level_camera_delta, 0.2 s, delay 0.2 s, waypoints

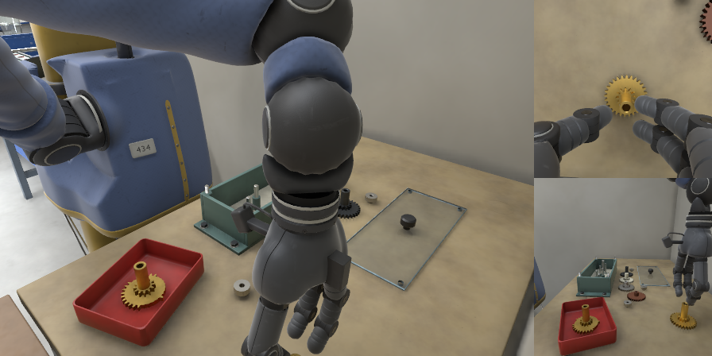R 33 369 277, -1 100 0, 67 1 75, 23, tips 0 -24 176, 15 22 178, -15 22 178. Base. Camera 1283, 0 48 88, 100 0 0

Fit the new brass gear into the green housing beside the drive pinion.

R500513500499499499495t500502500i500498500m500498500 B499500500
